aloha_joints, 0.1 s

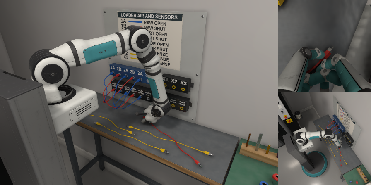R joints 25 76 89 -101 -48 90, 595 -50 896, 34 64 -68, 94 -23 25, 21, tips 0 -14 145, -14 4 120, 15 22 108, -8 11 147, 20 7 92. Torso joints 933. Base. Camera -322 -642 1646, 73 51 -46, 56 -83 -4
[0.443, 1.321, 1.556, -1.769, -0.839, 1.577, 0.13, 0.000, -0.014, 0.145, -0.014, 0.004, 0.120, 0.015, 0.022, 0.108, -0.008, 0.011, 0.147, 0.020, 0.007, 0.092, 0.933, 0.000, 0.000, 0.000]

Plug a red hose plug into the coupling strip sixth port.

[0.443, 1.320, 1.557, -1.769, -0.840, 1.577, 0.07, 0.000, -0.006, 0.145, -0.015, 0.005, 0.118, 0.016, 0.022, 0.108, -0.003, 0.004, 0.146, 0.020, 0.007, 0.093, 0.933, 0.000, 0.000, 0.000]
